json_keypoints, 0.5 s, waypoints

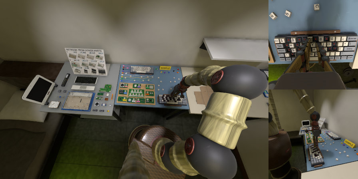R 531 28 72, 0 0 -100, 41 -91 0, 18. Base. Camera 31 221 920, 40 21 -89, 46 -89 0
{"arm": {"points": [531.0, 27.5, 191.5, 523.0, 45.0, 71.6, 538.4, 10.6, 71.5]}, "base": [0.0, 0.0, 0.000]}

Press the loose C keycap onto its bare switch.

{"arm": {"points": [624.0, 55.0, 184.2, 614.1, 76.3, 64.3, 633.9, 34.8, 64.1]}}
